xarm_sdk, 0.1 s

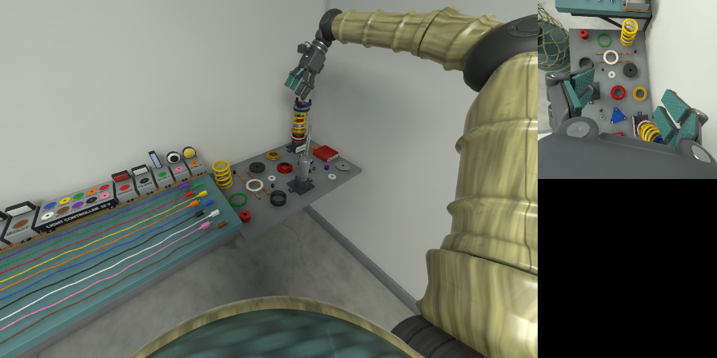R 878 -267 1122, -4 50 -87, 100 9 1, 102. Base. Camera 132 -16 1342, 73 -14 -67, -19 -98 0
arm.set_servo_cartesian([877.6, -267.1, 1121.8, 179.6, -29.9, 95.1])
arm.set_gripper_position(773)
base.move(0.0, 0.0, 0.0)

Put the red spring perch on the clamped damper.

arm.set_servo_cartesian([877.2, -267.1, 1084.5, 179.5, -32.8, 95.2])
arm.set_gripper_position(753)
base.move(0.2, 0.0, 0.0)
